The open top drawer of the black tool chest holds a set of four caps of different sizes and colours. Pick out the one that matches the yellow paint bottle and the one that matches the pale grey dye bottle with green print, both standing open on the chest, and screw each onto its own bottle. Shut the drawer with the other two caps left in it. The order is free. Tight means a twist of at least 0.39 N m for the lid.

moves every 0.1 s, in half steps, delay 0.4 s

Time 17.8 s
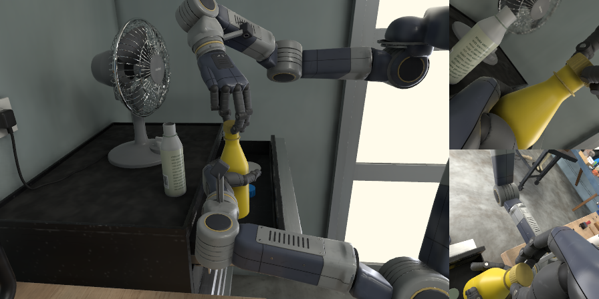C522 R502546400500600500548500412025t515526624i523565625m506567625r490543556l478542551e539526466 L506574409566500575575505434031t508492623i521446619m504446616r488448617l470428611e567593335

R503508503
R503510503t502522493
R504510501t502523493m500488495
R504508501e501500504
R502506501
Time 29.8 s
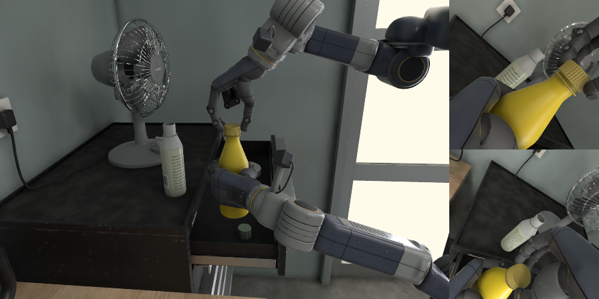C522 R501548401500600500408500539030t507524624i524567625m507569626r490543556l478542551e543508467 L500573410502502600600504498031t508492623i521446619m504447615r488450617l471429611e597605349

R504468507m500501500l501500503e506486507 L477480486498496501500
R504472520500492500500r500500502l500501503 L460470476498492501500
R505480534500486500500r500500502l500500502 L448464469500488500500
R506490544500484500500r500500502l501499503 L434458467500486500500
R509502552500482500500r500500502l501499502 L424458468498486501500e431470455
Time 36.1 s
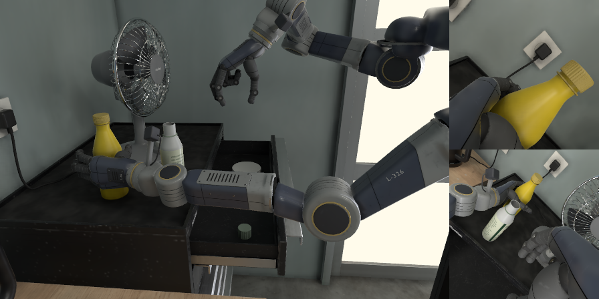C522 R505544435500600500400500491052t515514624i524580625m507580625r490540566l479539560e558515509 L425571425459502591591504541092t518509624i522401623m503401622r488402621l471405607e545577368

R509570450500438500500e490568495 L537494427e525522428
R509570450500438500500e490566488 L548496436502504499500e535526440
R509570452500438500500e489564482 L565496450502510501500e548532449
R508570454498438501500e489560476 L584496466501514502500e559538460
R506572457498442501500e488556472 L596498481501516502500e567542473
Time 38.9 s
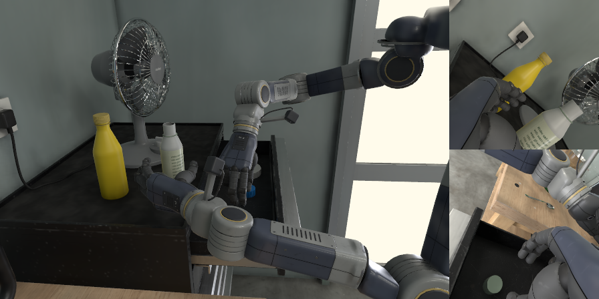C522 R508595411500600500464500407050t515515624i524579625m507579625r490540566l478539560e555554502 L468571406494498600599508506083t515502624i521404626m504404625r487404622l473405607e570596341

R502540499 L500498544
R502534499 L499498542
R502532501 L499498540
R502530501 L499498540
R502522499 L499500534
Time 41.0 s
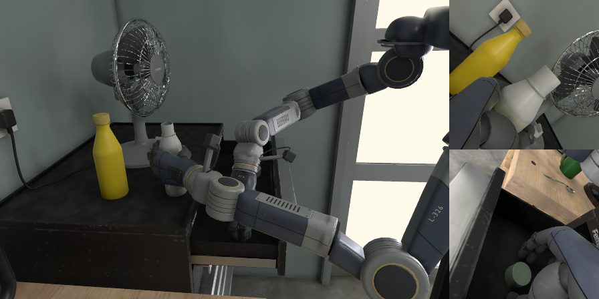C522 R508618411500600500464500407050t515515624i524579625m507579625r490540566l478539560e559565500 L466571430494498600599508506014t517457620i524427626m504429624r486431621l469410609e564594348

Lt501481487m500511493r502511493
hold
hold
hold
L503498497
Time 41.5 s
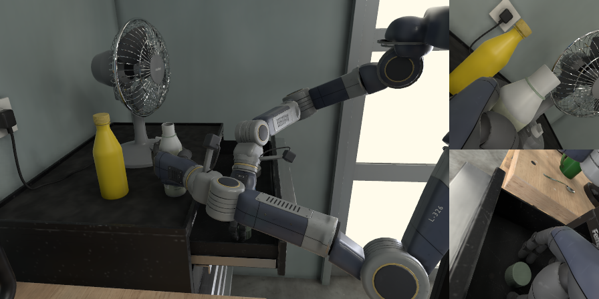C522 R508618411500600500464500407050t515515624i524579625m507579625r490540566l478539560e559565500 L466571430494498600599508506000t519450612i524436623m505449614r488450612l468409609e564594348

hold
hold
hold
Rt500505500i500495500m500495500 L502494499e494496493
L502488499
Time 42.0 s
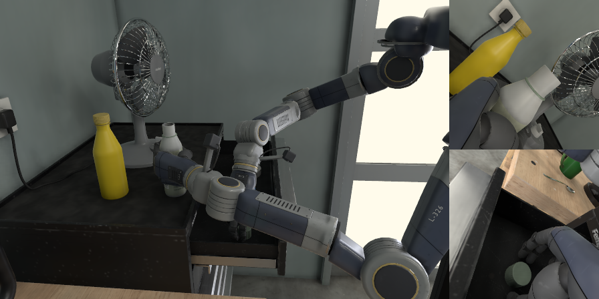C522 R508618411500600500464500407050t515515624i524579625m507579625r490540566l478539560e559565500 L466571430494498600599508506000t518452614i524438622m505453612r489456608l468409609e564594348

Rt500505500m500495500 L502478499
Rt500504500i500496500m500495500 L504474501
Ri500496500m500495500 L504480499
Rt500503500i500496500m500495500
Rt500503500i500496500m500495500
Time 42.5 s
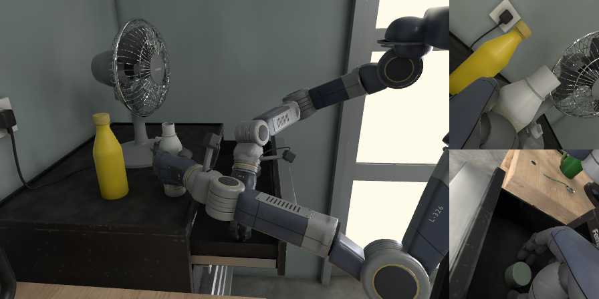C522 R508618411500600500464500407041t515519624i524575625m507575625r490540566l478539560e559565500 L466569430494498600599508507000t517452614i524438622m505453612r489456608l468409609e563593347

Rt500503500i500496500m500495500
Rt500503500i500496500m500495500
Rt500499500i500496500m499500500
R504488501t500501500i500501500m500499500
R506476500t501513498i499496499m500494498r500500499l500500499e493484504
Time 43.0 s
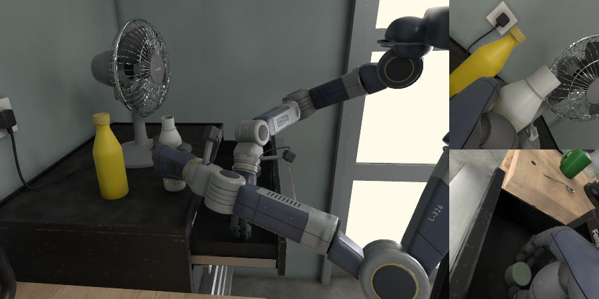C522 R508618411500600500464500407029t515523624i524568625m507567625r490540566l478539560e559565500 L466567430494497600599508506000t517452614i524438622m505453612r489456608l468409609e562593346

R508460500t502524493i499491497m500489495r500500497l501500497
R512446499t501520494m499490496
R518426499t501521494i499488497m499489496r500500497l501501497
R522410498500498500500t502521494r500500497e486456510 L504494499
R522402498502494499500t502523493i498487497m500488496l500500498e484448509 L504486499
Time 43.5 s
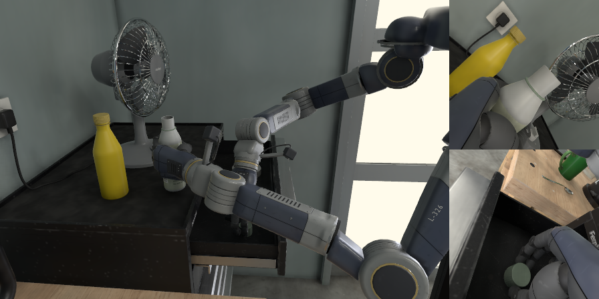C522 R508614411500600500464500407026t515525624i523567625m506565625r490540565l478539559e558562501 L466567430494497600599508506000t517452614i524438622m505453612r489456608l468409609e562593346

R518398499502490499500t503527491i498486496m500487495r500500497l500500498e482448501 L504476491
R507396502500478500500t503530489i497484495m500486494l500500498e479450491 L506476457
R495396505500464500500t503532488i497483494m499485493r500501497l500501498e477452484 L512482424498502501500
R486396508501454498500l500501498e470452469 L533480420498516501500
R480398510501450498500r500501498l500501498e467450457 L559476435500532500500
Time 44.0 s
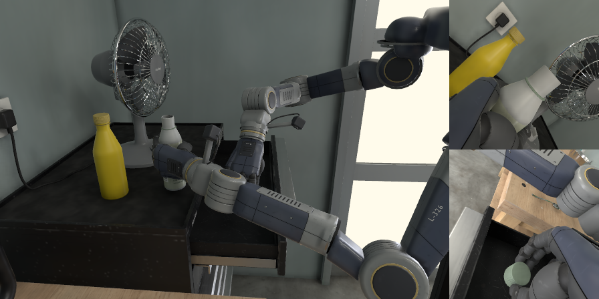C522 R513588411499600500467500405024t515526624i524566625m506563625r490540560l479540555e555550504 L466564429494497600599508506000t517453614i524438622m505453612r489456608l468409609e561592345

R477398513500448500500r500501498e467442451 L578478461500542500500
R477398513500446500500 L591484484500550500500
R476400505500444500500 L595506496498554501500
R477410492500446500500r499502499 L591528497499552502500
R481456464502462499500 L582546497501550502500e503500497
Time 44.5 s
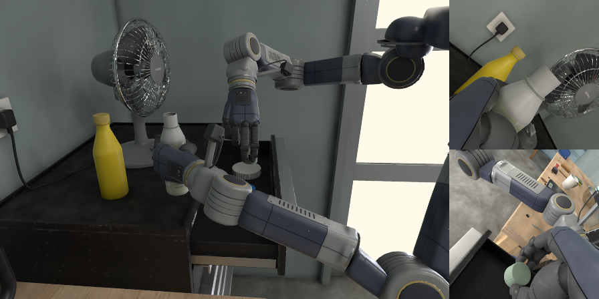C522 R509562413500600500505500400023t515526624i523566625m505563625r490541557l478541552e547536496 L476559412509498600599508491000t517453614i524438622m505453612r489456608l468409609e567593336

R489504439502482499500 L577558499500546500500e501500498
R494526441 L562552499500536500500e501502502
R497524461501500502500 L546538501500526500500e499500502
R499512484 L528520504499516502500
hold
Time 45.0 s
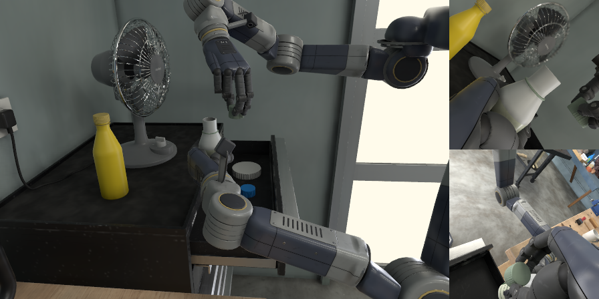C522 R503543406500600500548500412023t515526624i523566625m505563625r490543556l478541551e540523473 L503568410556498583583508444000t517453614i524438622m505453612r489456608l468409609e569594335

hold
hold
hold
hold
R504500501 L503498503
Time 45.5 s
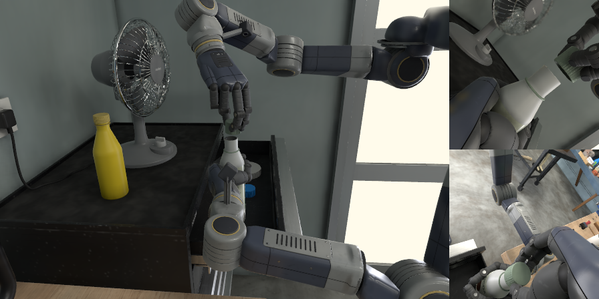C522 R502547401500600500548500412023t515526624i523566625m505563625r490543556l478541551e540523468 L509573409566498575575508434000t517453614i524438622m505453612r489456608l468409609e569594335

hold
L503500503
hold
L502498501
hold
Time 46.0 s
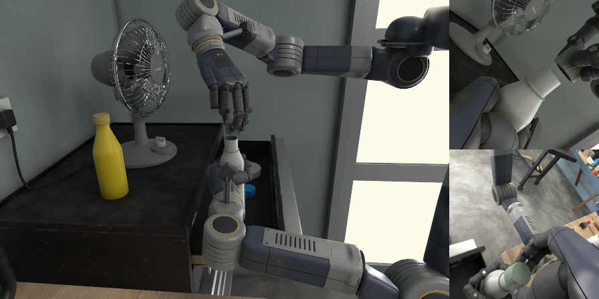C522 R502547401500600500548500412023t515526624i523566625m505563625r490543556l478541551e540524468 L509573410566498575575508434000t517453614i524438622m505453612r489456608l468409609e569594335

R502500501
R498502499
R495506497
R499506498
R502506501
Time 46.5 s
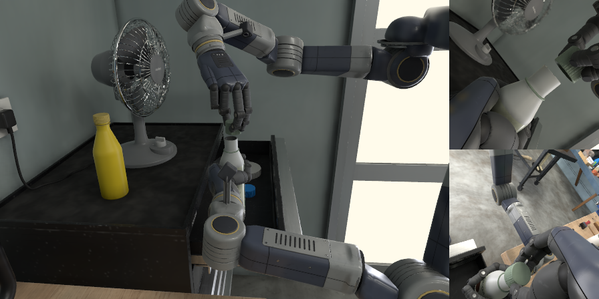C522 R502547401500600500548500412023t515526624i523566625m505563625r490543556l478541551e540524468 L509574410566498575575508434000t517453614i524438622m505453612r489456608l468409609e569594336

R503506503
R503508503
R504508501
R504508501
R504510501
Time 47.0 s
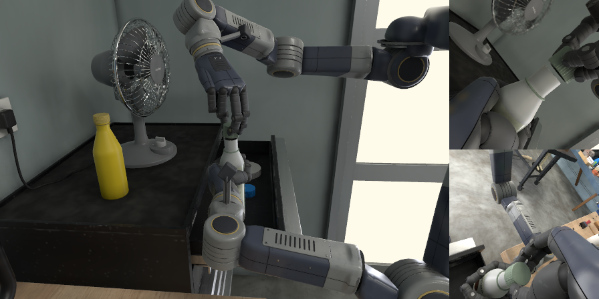C522 R501549400500600500548500412023t515526624i523566625m505563625r490543556l478541551e539524467 L509573410566498575575508434000t517453614i524438622m505453612r489456608l468409609e569594336

R502514501
R503520503t502532488m501487495 Lt505479486m501509491
R503522503 Li499508497
R503522503 Li499508497m500509491
R503520503 Li499508497m500508491
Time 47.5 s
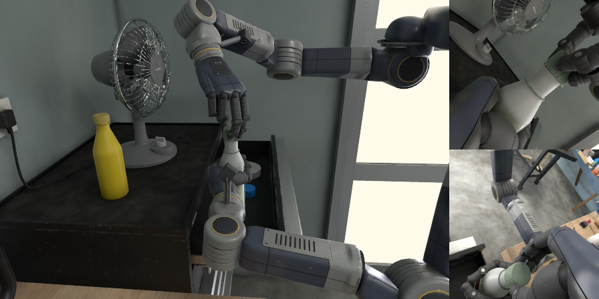C522 R501551400500600500548500412023t515526624i523566625m505563625r490543556l478541551e539526468 L509574410566498575575508434000t517453614i524439622m505453612r489456608l468409609e569594336

Rt505531488i498483494m500485493 Li499508497m500507490
Lm500507490
Lt503479487i498508497m501507490
hold
R505500503500506500500e500496508 L502498499500498500500m500505491
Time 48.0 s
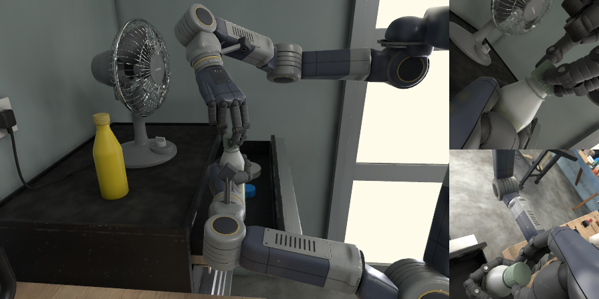C522 R501554400500600500548500412023t512527624i524566625m506564626r490543556l478541551e539528469 L510574410566498575575509434000t518453614i524442620m505463601r489456608l467410609e569594336

R505500503500518500500t507531488e503500524 L501496502500494500500i499508497m500506490
R504500505500532500500 L499496504498490501500i499509496
R504502505500548500500 L499498504498486501500t502479487
R505502503500560500500 L499498502498482501500t501478487i498509496
R505500503500568500500e512500557 L497496503500480500500i498509496m501505492
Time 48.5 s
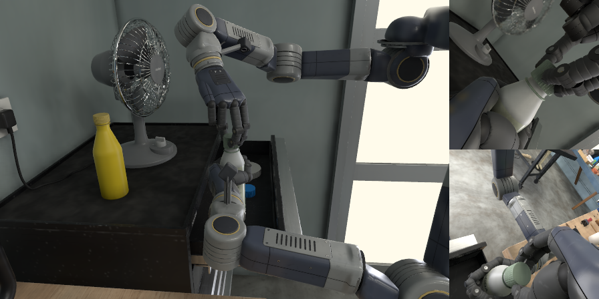C522 R501554400500600500542500409023t512527624i525565625m507564625r490543556l478541551e540528471 L509574410564498576576509436000t519453614i523443620m505465597r489456608l467410609e570595336

R503500503500572500500 L497496503500480500500t500478486
R505502503500574500500t508531488i496482494m499484493 L497498503498478501500
R504502501500574500500e514474535 L497498503498478501500
R504500501501574502500 L496496501500480500500
R504500501501574502500 L496496501500480500500
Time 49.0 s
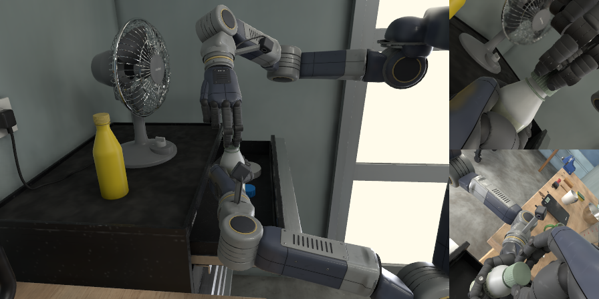C522 R500554400500600500493500400023t512527624i525565625m507564625r490543556l478541551e543529486 L508573411552498585585509448000t518453614i522444619m505465597r489456608l467410609e578598338

R504500501500572500500e506454498 L494498502498478501500
R504502501500572500500 L495498504498478499500
R506502500500574500500e499450469 L497498503499478498500
R506500500500574500500 L496498501500480500500
R504500501500574500500 L496498501498480501500
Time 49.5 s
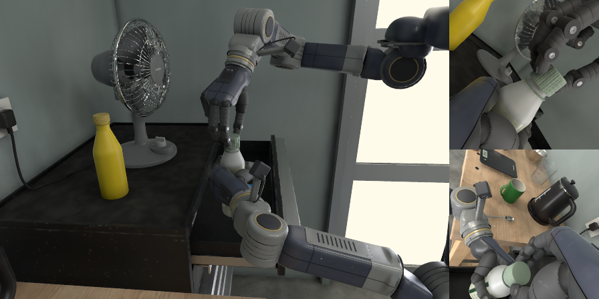C522 R500554401500600500431500428023t515527624i523566625m506564625r490543556l478541551e546519491 L506573412534498594594509467000t518453614i522444619m505465597r489456608l467410609e587603342

R504500499500570500500 L496498501498480501500
R504500499502564501500e493476440 L497498503498482501500
R504498501502554501500 L499498502498486499500
R504498501500542500500 L501496502498490499500
R502500501500526500500 L501498502498492501500
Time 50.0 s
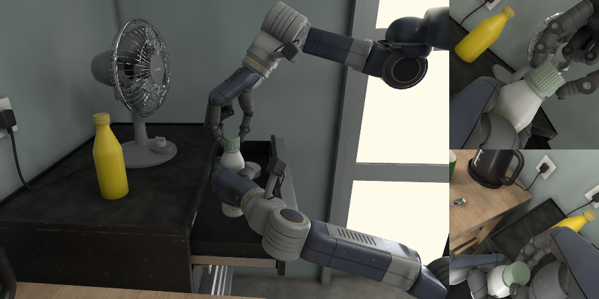C522 R501555401501600500401501489023t516527624i523567625m506563625r490543556l478541551e544509480 L503574413513498599599509487000t518453614i522444619m505465597r489456608l467410609e595605348

hold
hold
Lt502479487l499500500
Li499510495l498500500
Rt502516496i499490497m500493497 Lt501479487l498499500
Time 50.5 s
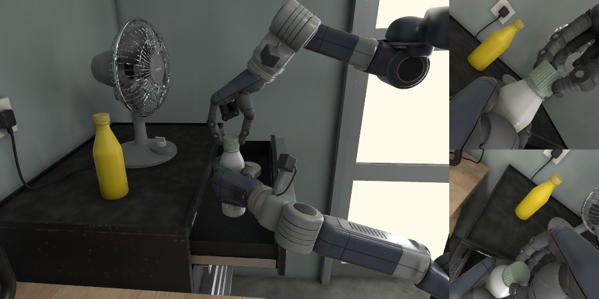C522 R501555401501600500404500528023t516527624i523566625m506563625r490543556l478541551e544506470 L501574413502498600600508498000t518453614i522444619m505465597r489456608l467410609e599606351

Rt499500500i500499500m500499500 Lt500478486
Rt500499500i500502500m500502500 Li498510495l499499500
Rt500498500i500503500m500503500 Lt499478486
Rt500498500i500504500m500504500
Rt500494500i500507500m500510500r500499502l500499502 Lt502479487l499500500
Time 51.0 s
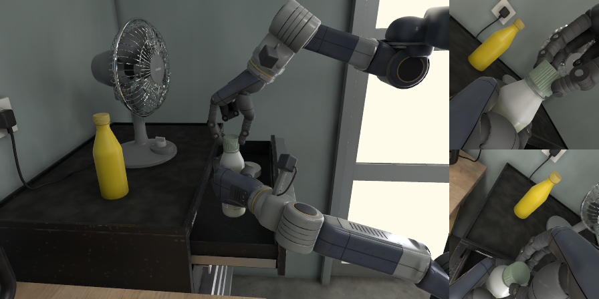C522 R501555401500600500404500528025t516525624i524567625m506563626r490543556l478541551e544506470 L501574413502498600600508498000t519453614i523444618m505465597r489456608l465410609e599606351

Rt499490500i500508500m500512500r501496503l500499504 Ll498500500
Rt499493500r500499505l500499503 L502498501t501478486i498511494
Rt499497500r500499503l501499505 Lt500478486l498500500
Rr500501505 Lt499478486
R502498501500494500500t500501500l501499504 Ll499499500
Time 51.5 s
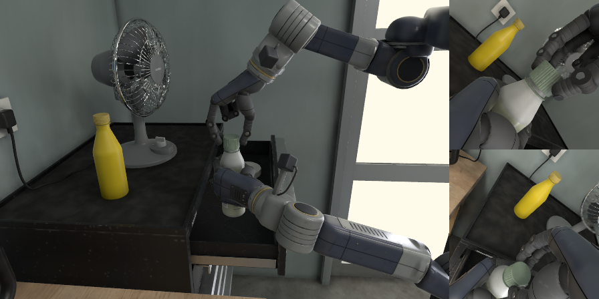C522 R501555401501600500404500528037t516520624i524574626m506572626r490542557l478541552e543507470 L502573413502498600600509498000t519453614i523444618m505465597r489456608l464409609e599606351

R502498501500482500500r500501503l500500502
R502498501500468500500r500500502l500500501e504500530
R502498501500456500500
R502498501498444501500r500499501
R502498501498436501500r500499501e506526559
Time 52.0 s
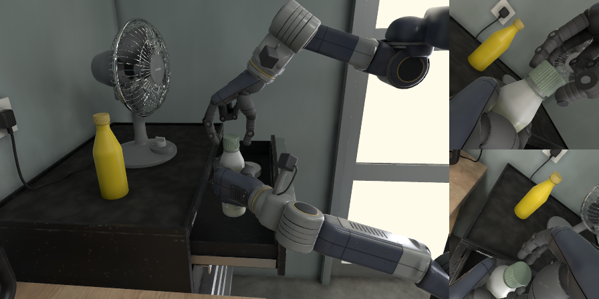C522 R501555401501600500403501524048t515516624i524578626m506578626r490541564l479539559e544507472 L502573413502498600600509498000t518453614i522444618m505465597r489456608l462409609e599606351

R502498501500432500500
R502498501500432500500e507532548
R502500501498432501500
R502498499498430501500 L502498499500500500500
R502498499500430500500
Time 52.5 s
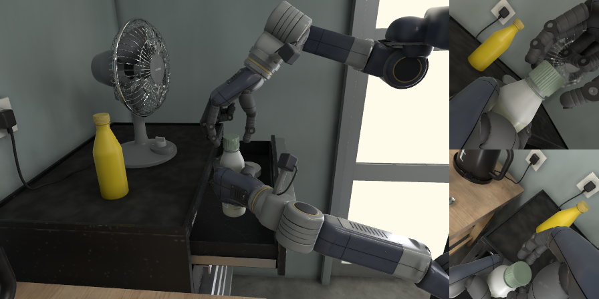C522 R501554401500600501405501467047t515516624i524578626m506578626r490540566l478539559e545512485 L502573413502498600600509498000t518453614i522444618m505465597r489456608l462409609e599606351

R502500501500430500500e494542500
R502500501500430500500
R502498499501430502500
R504498499501430502500
R504498499500432500500e485512456
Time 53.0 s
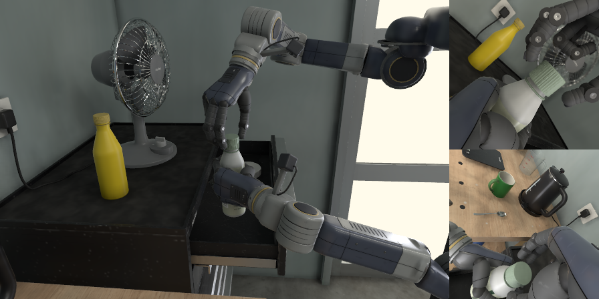C522 R501555401501600500446501416047t515516624i524578626m506578626r490540566l478539559e545523491 L501574413502498600600508498000t518453614i522444618m505465597r489456608l462409609e599606350

R502500499500434500500
R502498499501440502500
R504498501500450500500
R504498501500462500500
R502498501501476502500
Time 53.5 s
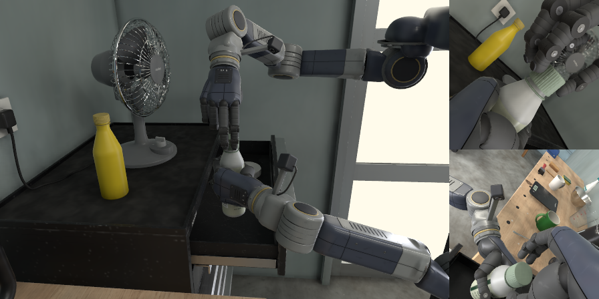C522 R501554401500600500509500400047t515516624i524578626m506578626r490540566l478539559e542529481 L501574413502498600600508498000t518453614i522444618m505465597r489456608l462409609e599606351

R502498501501490502500
hold
hold
R502500499t500505500i500495500m500494500
R501502498
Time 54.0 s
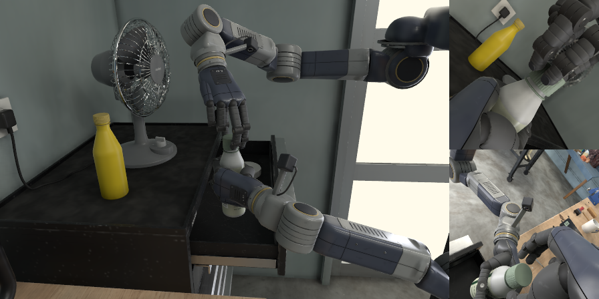C522 R501554400500600500539500408047t515516624i524578626m506578626r490540566l478539559e540528473 L501574413502498600600508498000t518453614i522444618m505465597r489456608l462409609e599606351

Ri500495500m500494500
R501500498t500504500i500495500m500494500
Ri500495500m500494500
Rt500504500i500495500m500494500
Rt500504500i500494500m500494500
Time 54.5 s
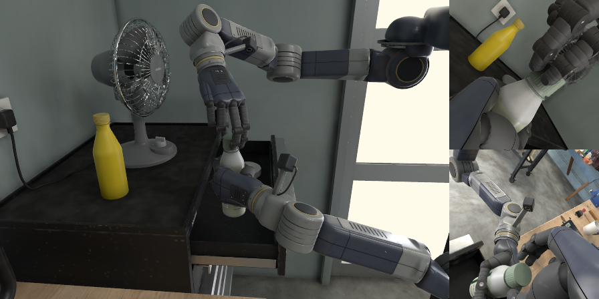C522 R501555400500600500539500408038t515520624i524573625m506573626r490540566l478539559e540528472 L501574413502498600600508498000t518453614i522444618m505465597r489456608l462409609e599606351

R504498501500502500500t500499500i500494500m500494500
R504498501500512500500t500505499i500497499m500497498e502496514
R502500501500526500500t501520495i499493497m500492496r500500498l501500498
R503500503500542500500t503533489i498488495m500488493r500500497
R502500501500554500500t505534487i498485495m499485493r500500497l501500497
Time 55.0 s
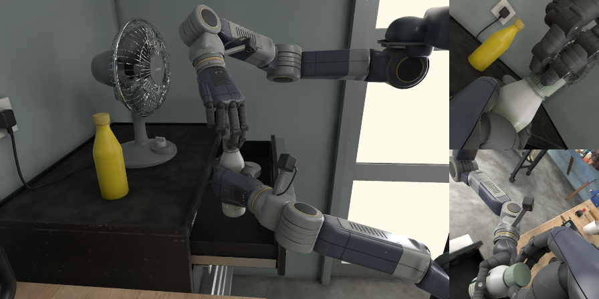C522 R500555400500600500539500408028t515523625i524566626m506565626r490540566l478539559e540528472 L501574413502498600600508498000t518453614i522444618m505465597r489456608l462409609e599606351

R502498501500564500500t506533488i497484495m499484493r500500497e512494551
R502498501500572500500i497483495r500500497l500500498
R504498499498574501500i497483494r500500497l500500498
R504498499498574501500r500500497l500501498e513470530
R502498499500574500500
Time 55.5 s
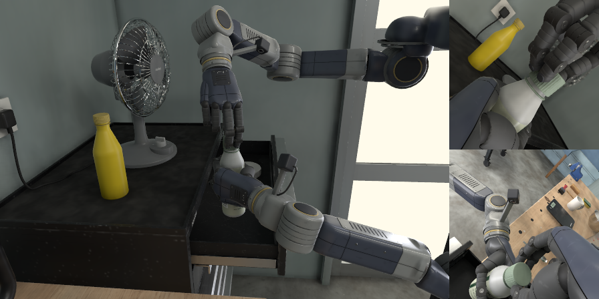C522 R500555400500600501496501400024t514526624i524565625m506564625r490540562l479539556e542528484 L501574413502498600600509498000t518453614i522444618m505465597r489456608l462409609e599605351

R502498499500574500500r500501497l500501498
R504498499500574500500e505448490
R504498499500574500500
R502498499498576501500t509533488r499501499l500501498
R502498499498574501500e496458451
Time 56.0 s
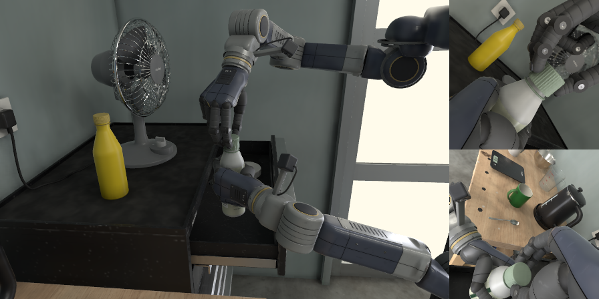C522 R500555400500600501437501422024t514526624i524565625m506563625r490540559l479540554e545519491 L501573413502498600600509498000t518453614i522444618m505465597r489456608l462409609e599605351

R501498502500570500500t514533487i497486495m499482492r499501499
R501498502500562500500
R502498501500550500500t520533487m498481491r500502499
R502498501502536499500 L502498499
R503498503502520499500t524533487m499480491
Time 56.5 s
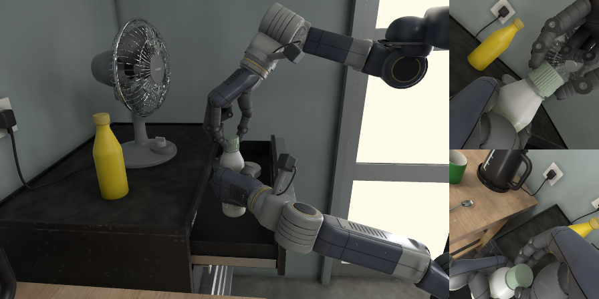C522 R500555400500600500402500480022t506527623i524562624m507565625r490542556l478542551e545507481 L502574413503498600600508497000t518453614i521444618m505465597r489456608l462409609e598606350

hold
Rt522532487i497484494m500485493
hold
R501498498500504500500
R501498498500514500500t521533486i496482493e500494485
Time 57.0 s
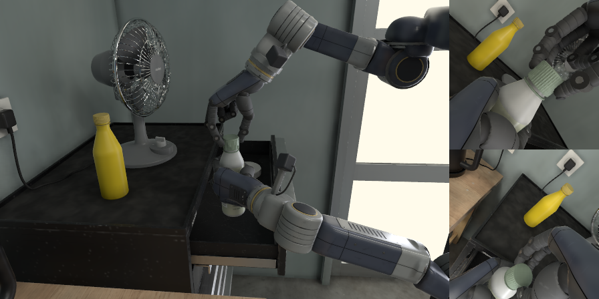C522 R500555400500600500401500513021t507527623i524564625m507563625r490543556l478542551e544506474 L501573413503498600600508497000t518453614i521444618m505466597r489456608l462409609e598606350

R504498499498522501500
R504498499498516501500
Ri495480492m499493497
R501498496500502500500i495478492m500500501
hold
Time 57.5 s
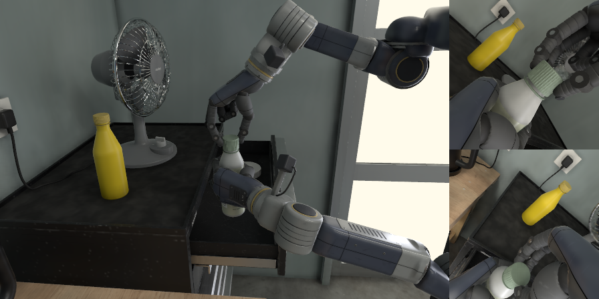C522 R500555400501600501402501519020t510528623i526565625m506560624r490543556l478542551e544505472 L501573413503497600600508497000t518453614i521444618m505466597r489456608l462409609e598605350

hold
Rt511523492i497482494
Rt505508498i499494498
Rt500499500i500501500m500501500
Rt500498500i500502500m500502500
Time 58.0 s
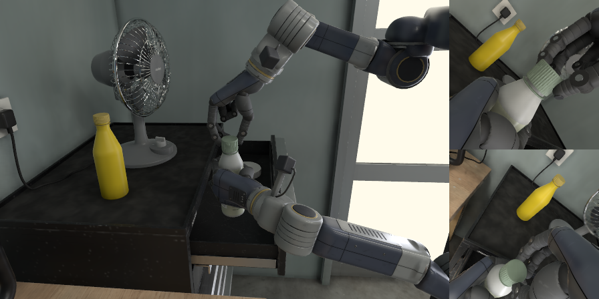C522 R500555401501600501403501524015t514530623i524566625m506554621r490543556l478542551e544505471 L501573412503496600600507497000t518453614i521444618m505466597r489456608l462409609e598605350

Rt501497500i500504500m500504500
Rt502497500i500504500m500505501
Rt503489501i500511500m500517503r500498504l500499504
Rt504488501i500508500m500522504l500499503
Rt503490500i499504500m501525502r500498507l501498505
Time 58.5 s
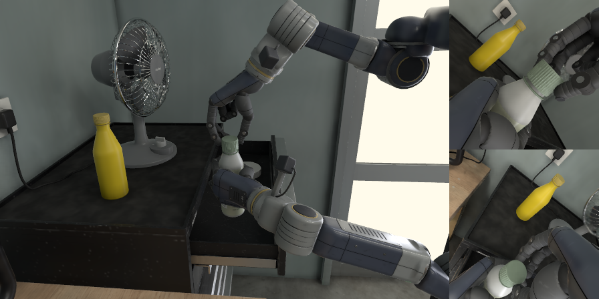C522 R500555401501600501403501525021t512526623i524569625m505555621r490543556l478542551e544505471 L501573412502496600600508498000t518453614i521444618m505465597r489456608l462409609e599606350

Rt501498500m501510501r500499504l500500503
Rm501501500r500500504l500500503
Rt499502500m500496500r500500502l500500503
R502498501500498500500m500497500r500500502l500500502
R502498501500484500500r500500502l501500501
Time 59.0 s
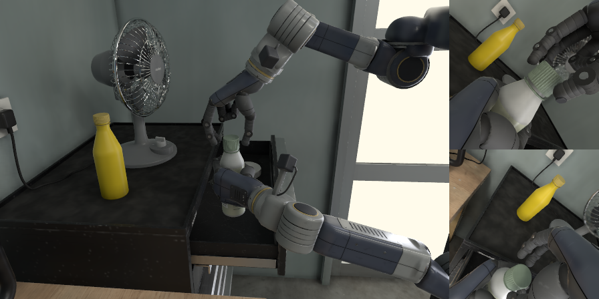C522 R500555400501600500403501524052t516513624i524578625m506582625r490541562l478540556e544505470 L502573413502498600600508498000t518453614i521444618m505466597r489456608l462409609e599606351

R504498501500468500500l501500501
R503496503500452500500r500499501e505508546
R502494501498440501500l500499501
R502494501498434501500
R502494501500434500500e506528550
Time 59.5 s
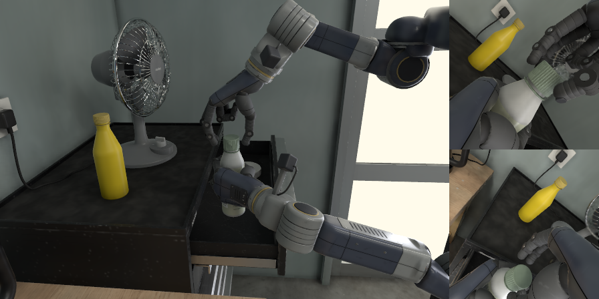C522 R500555400501600500401501516047t515515624i523577625m506578625r490541565l478540558e544506474 L501573413502498600600508498000t518453614i521444618m505466597r489456608l462409609e599606351

R502496501500446500500
R502496501498462501500
R504498499498478501500
hold
hold
